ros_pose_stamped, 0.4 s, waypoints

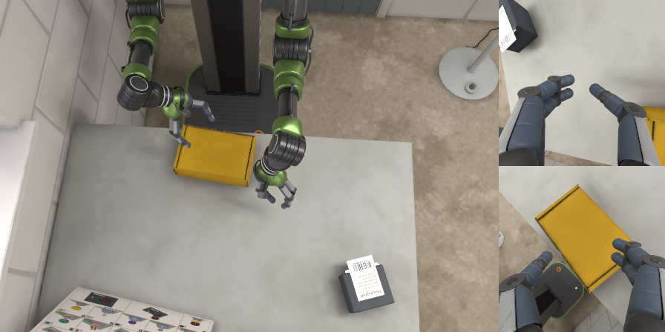R 448 -44 147, 36 47 -81, 75 -66 -5, 89, tips 0 -54 146, 12 53 147, -12 52 147. L 649 203 136, 41 26 -87, -22 -90 -37, 22, tips 0 20 145, 12 -19 146, -12 -20 146. Base. Camera 967 145 1435, -31 -2 -95, -5 100 -1
right_pose: {position: {x: 0.4482, y: -0.0436, z: 0.1469}, orientation: {x: -0.870, y: -0.383, z: -0.272, w: 0.151}}
right_gripper: {position: 0.0891}
right_thumb: {thumb_x: 0.0000, thumb_y: -0.0537, thumb_z: 0.1457}
right_index: {index_x: 0.0115, index_y: 0.0526, index_z: 0.1466}
right_middle: {middle_x: -0.0115, middle_y: 0.0524, middle_z: 0.1470}
left_pose: {position: {x: 0.6493, y: 0.2032, z: 0.1355}, orientation: {x: -0.956, y: 0.147, z: -0.191, w: 0.165}}
left_gripper: {position: 0.0225}
left_thumb: {thumb_x: 0.0000, thumb_y: 0.0201, thumb_z: 0.1448}
left_index: {index_x: 0.0115, index_y: -0.0191, index_z: 0.1462}
left_middle: {middle_x: -0.0115, middle_y: -0.0198, middle_z: 0.1460}
base: {forward: 0.0000, left: 0.0000, turn_left: 0.000}

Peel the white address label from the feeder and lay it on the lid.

right_pose: {position: {x: 0.4486, y: -0.0436, z: 0.1466}, orientation: {x: -0.870, y: -0.383, z: -0.272, w: 0.151}}
right_gripper: {position: 0.0892}
right_thumb: {thumb_x: 0.0000, thumb_y: -0.0534, thumb_z: 0.1460}
right_index: {index_x: 0.0115, index_y: 0.0528, index_z: 0.1466}
right_middle: {middle_x: -0.0115, middle_y: 0.0525, middle_z: 0.1469}
left_pose: {position: {x: 0.7041, y: 0.3082, z: 0.1295}, orientation: {x: -0.840, y: 0.228, z: -0.288, w: 0.399}}
left_gripper: {position: 0.0153}
left_thumb: {thumb_x: 0.0000, thumb_y: 0.0188, thumb_z: 0.1449}
left_index: {index_x: 0.0115, index_y: -0.0174, index_z: 0.1462}
left_middle: {middle_x: -0.0115, middle_y: -0.0181, middle_z: 0.1460}
base: {forward: 0.0000, left: 0.0001, turn_left: 0.000}
